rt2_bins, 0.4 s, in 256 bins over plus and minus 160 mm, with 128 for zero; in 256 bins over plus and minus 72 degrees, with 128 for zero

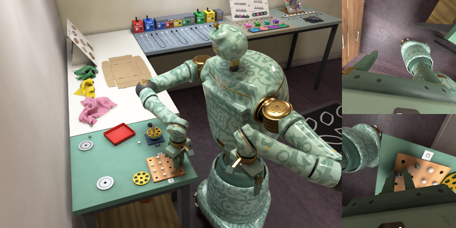R 418 34 23, 0 -1 -100, 96 29 0, 23. L 313 320 136, -9 0 -100, 0 -100 0, 110. Base. Camera 843 780 924, -38 -71 -59, -87 50 -4

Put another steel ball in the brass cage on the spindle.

0 128 127 136 128 128 128 230 128 128 128 128 128 128 0 128 128 128
